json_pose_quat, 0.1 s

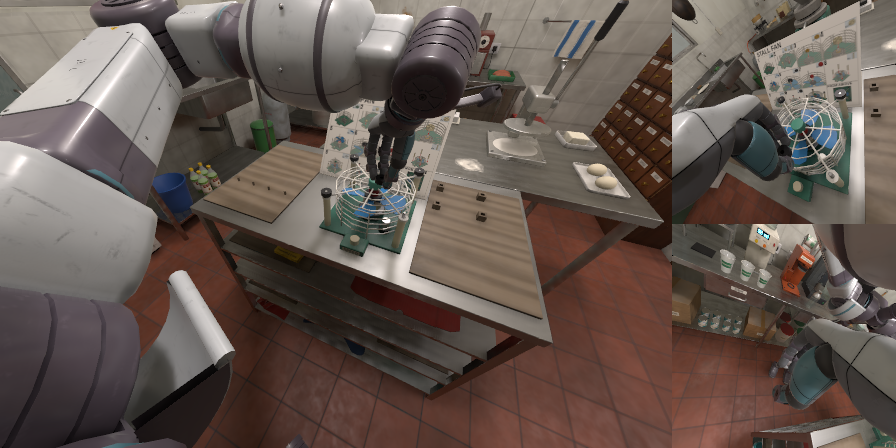R 620 -439 285, 0 0 -100, -100 9 0, 36, tips 21 30 153, 30 86 155, 6 86 155. L 598 288 220, 0 0 -100, -51 -86 0, 20, tips 21 -38 153, 30 -77 154, 6 -78 155. Base. Head 45 45. Camera 215 58 496, 50 50 -70, 71 -71 0
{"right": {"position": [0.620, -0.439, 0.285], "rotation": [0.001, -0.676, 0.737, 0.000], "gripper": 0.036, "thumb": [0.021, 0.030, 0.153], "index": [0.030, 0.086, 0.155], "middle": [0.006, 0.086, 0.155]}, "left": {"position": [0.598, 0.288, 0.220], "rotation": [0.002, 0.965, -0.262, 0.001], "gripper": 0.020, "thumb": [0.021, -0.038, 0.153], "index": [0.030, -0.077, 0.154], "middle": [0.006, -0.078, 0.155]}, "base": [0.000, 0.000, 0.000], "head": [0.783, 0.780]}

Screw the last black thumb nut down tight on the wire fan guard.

{"right": {"position": [0.620, -0.439, 0.284], "rotation": [0.002, -0.676, 0.737, 0.001]}, "left": {"position": [0.613, 0.244, 0.217], "rotation": [0.000, 0.983, -0.185, -0.001], "gripper": 0.005, "thumb": [0.022, -0.052, 0.150], "index": [0.030, -0.070, 0.152], "middle": [0.006, -0.072, 0.152]}, "base": [0.000, 0.000, -0.001], "head": [0.781, 0.780]}
